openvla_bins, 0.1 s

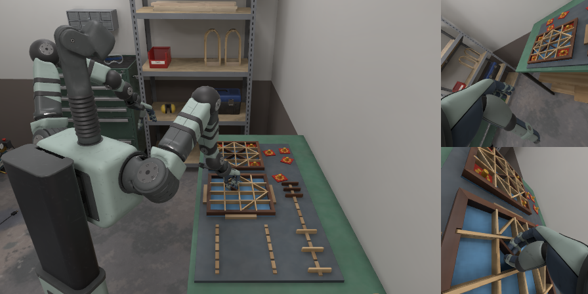R 45 169 1349, 5 89 45, 69 -36 63, 7, tips 12 31 104, 20 50 105, 5 50 105, -9 37 47. L -318 -101 1379, -1 88 48, -49 42 -76, 81, tips 13 10 103, 18 -89 104, 3 -89 105, -11 -90 102. Base. Camera 834, 1 -88 -48

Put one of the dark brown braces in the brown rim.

129 122 123 128 128 128 38 128 128 128 128 128 128 128 128 128 128 127 129 128 128 128 128 128 128 255 128 128 128 128 128 128 128 128 128 128 128 128 128 128 128
